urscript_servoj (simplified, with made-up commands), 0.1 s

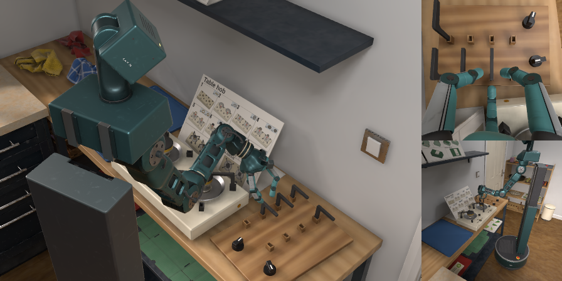R joints 0 23 82 -57 -85 -140, 501 -157 117, -21 -45 -87, -60 76 -25, 37, tips 0 -27 153, 23 13 153, -23 13 152. Torso joints 793. Base. Camera -655 -604 1343, 68 38 -63, 49 -87 0
servoj([-0.0026, 0.3998, 1.4278, -0.9919, -1.4827, -2.4500])
rq_move(191)
set_thumb([0.000, -0.027, 0.153])
set_index([0.023, 0.013, 0.153])
set_middle([-0.023, 0.013, 0.152])
set_torso([0.793])
set_base([0.000, 0.000, 0.0000])

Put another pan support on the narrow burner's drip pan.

servoj([-0.0035, 0.4015, 1.4055, -0.9934, -1.4725, -2.4329])
rq_move(201)
set_thumb([0.000, -0.021, 0.153])
set_index([0.018, 0.010, 0.153])
set_middle([-0.019, 0.011, 0.152])
set_base([0.000, 0.000, 0.0003])
